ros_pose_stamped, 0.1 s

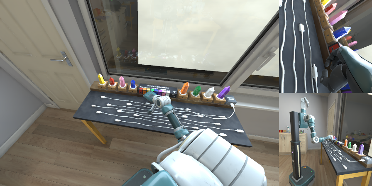R 495 -399 31, 29 -25 -92, 95 19 25, 1, tips 18 35 106, 18 59 108, 6 44 75, -10 40 66, -22 39 60. Base. Head -35 48. Camera 116 -49 694, 55 -38 -75, -57 -82 0
pose: {position: {x: 0.4948, y: -0.3989, z: 0.0314}, orientation: {x: 0.637, y: 0.746, z: 0.001, w: 0.194}}
gripper: {position: 0.0014}
thumb: {thumb_x: 0.0177, thumb_y: 0.0351, thumb_z: 0.1063}
index: {index_x: 0.0185, index_y: 0.0593, index_z: 0.1078}
middle: {middle_x: 0.0065, middle_y: 0.0436, middle_z: 0.0745}
ring: {ring_x: -0.0100, ring_y: 0.0401, ring_z: 0.0664}
little: {little_x: -0.0217, little_y: 0.0390, little_z: 0.0600}
base: {forward: 0.0000, left: 0.0000, turn_left: 0.000}
head: {pan: -0.608, tilt: 0.839}

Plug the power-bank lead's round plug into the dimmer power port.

pose: {position: {x: 0.4893, y: -0.4002, z: 0.0301}, orientation: {x: 0.692, y: 0.705, z: 0.032, w: 0.154}}
gripper: {position: 0.0011}
thumb: {thumb_x: 0.0170, thumb_y: 0.0351, thumb_z: 0.1060}
index: {index_x: 0.0181, index_y: 0.0589, index_z: 0.1076}
middle: {middle_x: 0.0064, middle_y: 0.0436, middle_z: 0.0746}
ring: {ring_x: -0.0100, ring_y: 0.0401, ring_z: 0.0665}
little: {little_x: -0.0215, little_y: 0.0390, little_z: 0.0601}
